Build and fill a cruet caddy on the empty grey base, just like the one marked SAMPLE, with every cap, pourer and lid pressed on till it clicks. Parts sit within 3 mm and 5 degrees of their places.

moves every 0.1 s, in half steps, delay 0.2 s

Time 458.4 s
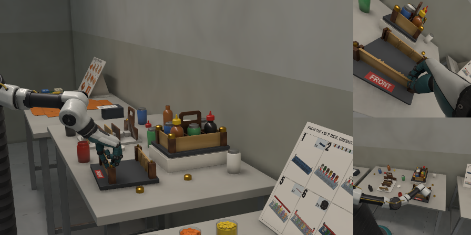C513 R440631636502600506595497532001t515539625i523555626m507555626r490540563l480535560e344568653

Rt500494500i500507500m500507500r500500501
Ri500506500m500506500r500500502l500501500
Ri500502500m500503500
Rt500499500r500500502l499502500
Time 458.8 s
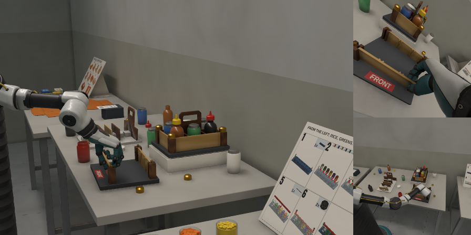C513 R440631635501600506595497532013t515533625i523562626m507561626r490540564l480536559e344568653

Rm499499500
hold
R497484502l500501500
R496462500
R496440512499502498500
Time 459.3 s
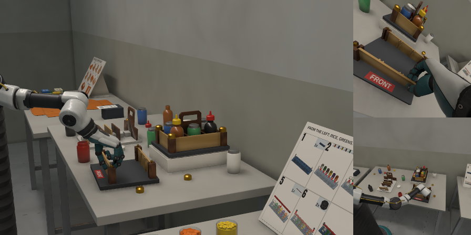C513 R440631636501600506595497532014t515532625i523561626m506561626r491540566l479538559e343567652

R496424531499504498500
R496432564500508500500
R498458601498512501500
R498488624498514501500
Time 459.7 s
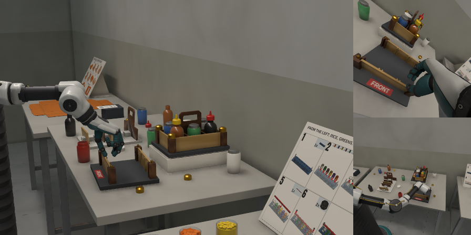C513 R439617642502600505596496529014t515532625i523561626m506561626r491540566l479539559e337565645

R500504630498516501500
R500510630498516501500
R501512629498516501500
R501512629497516502500
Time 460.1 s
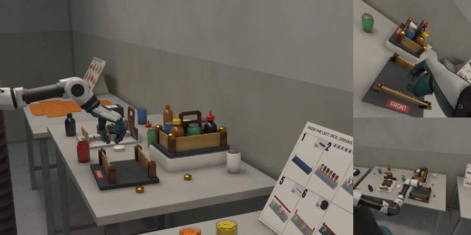C513 R439617669502600503598497518014t515532625i523561626m506561626r491540566l479539559e335578655

R501512629497516502500
R501512632497516502500
R499512629497516502500
R498510617498516501500
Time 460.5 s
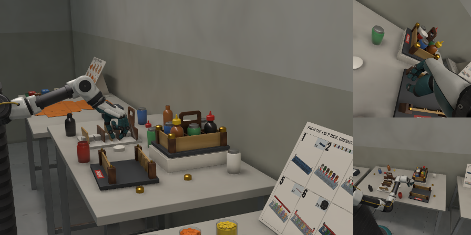C513 R440621696501600502600499506014t515532625i523561626m506561626r491540566l479539559e338592683

R498508594497512499500
R498504560497508499500
R498500527
hold
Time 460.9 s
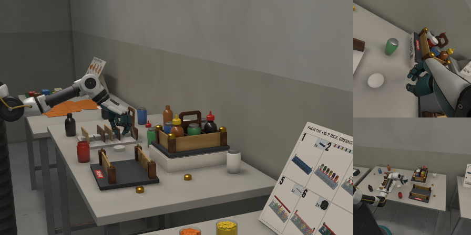C513 R440623716500600500600500496014t515532625i523561626m506561626r491540566l479539559e339595705

hold
hold
hold
B500500501
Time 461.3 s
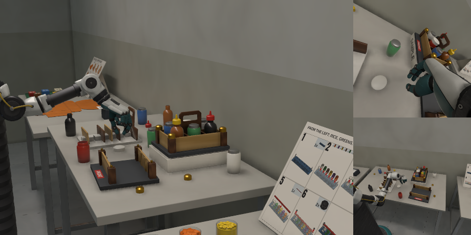C513 R440623717500600500600500496014t515532625i523561626m506561626r491540566l479539559e339594706

B498499508
B494496523
B490493538
B487491552
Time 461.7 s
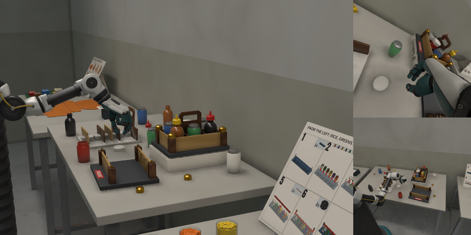C513 R441623721500600500600500499014t515532625i523561626m506561626r491540566l479539559e340595706

B485490562
B483489567
B483488569
B484489566
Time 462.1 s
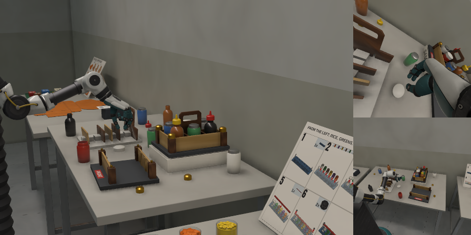C513 R438623744500600500599500517014t515532625i523561626m506561626r491540566l479539559e342595712

B485490560
B488492548
B491494535
B495497519
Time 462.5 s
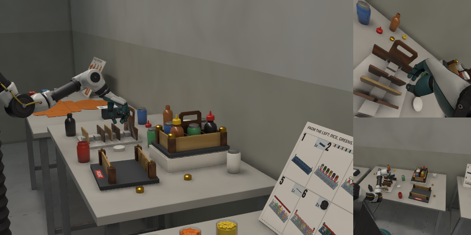C513 R431623766500600500594500534014t515532625i523561626m506561626r490540566l479539559e342594717

hold
hold
hold
hold
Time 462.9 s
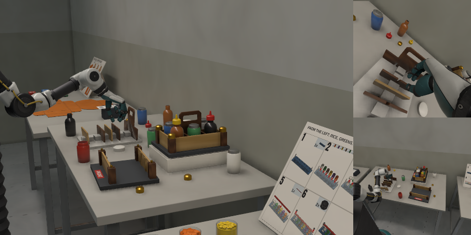C513 R430623771500600500593500538014t515532625i523561626m506561626r491540566l479539559e342594719

hold
hold
hold
hold
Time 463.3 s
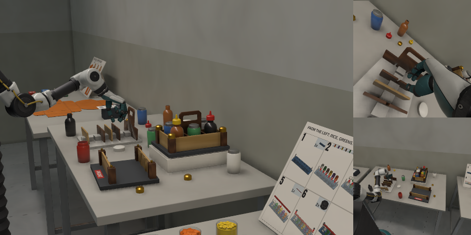C513 R430623770500600500593500538014t515532625i523561626m506561626r491540566l479539559e342594718

hold
R498518501
R497538502
R496546500
R497536499
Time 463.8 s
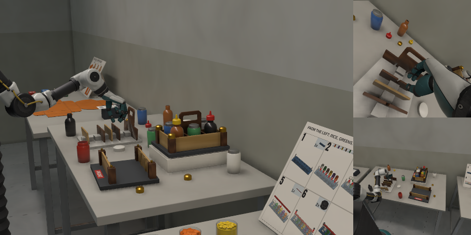C513 R430626770500600500593500538014t515532625i523561626m506561626r490540566l479539559e342595718

R497522499
hold
hold
hold
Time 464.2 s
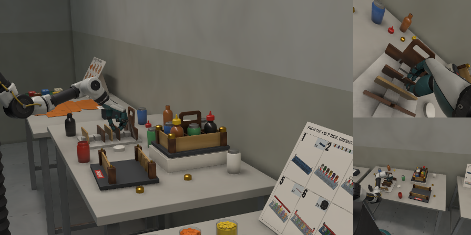C513 R430633771500600500593500538014t515532625i523561626m506561626r491540566l479539559e341596718

Rt500506500i500494500m500494500
hold
Rt500506500i500494500m500494500
Rt500506499i500494499m500494499
Rt501506498i500497499m500497498
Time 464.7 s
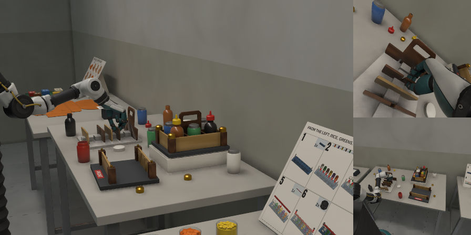C513 R430633771500600500593500538004t515537625i524556626m506556626r491540566l479539559e341596718

Rt502514494i499494497m500494496r500500498l500501498
Rt502522491i498491496m499491495r500500497l501500497
Rt502522491i497490496m499490495l501500497
Rr500500497l501501498
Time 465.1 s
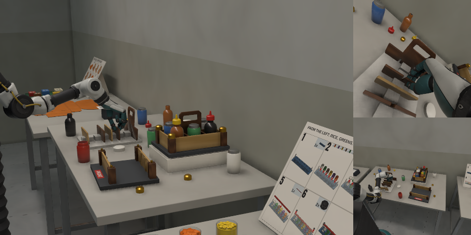C513 R430633771500600500593500538001t515539624i524555625m506555625r491540564l479539558e341596718

Rl502498500
Rl501498501
hold
Rl501499502
Rt503520492
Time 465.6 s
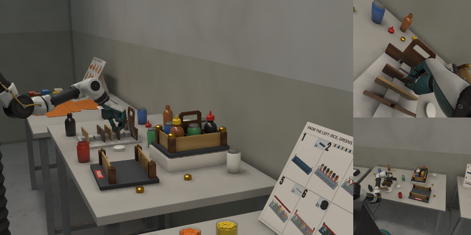C513 R430633771500600500593500538001t515539624i523555625m506555625r491540561l480537558e341596718

Rl501499502
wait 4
R497474499
R497450499
R497422499
R498404494500502500500
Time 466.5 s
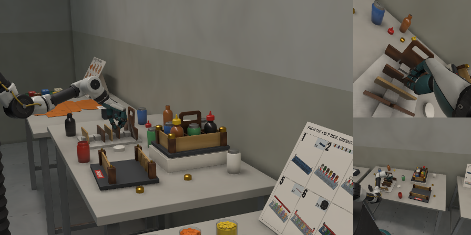C513 R430629771500600500593499538001t515539624i523555626m506555625r491540561l480536559e341595718

R504400462500514500500
R508418424498528501500
R512448395501540502500
R516478379501548502500
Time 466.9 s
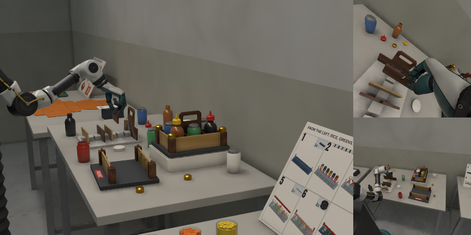C513 R431610763501600500596499528001t515539624i523555626m506554625r491540561l480536559e346593714

R517494373500550500500
R516500372500550500500
R513502375500548500500
R515500374500550500500
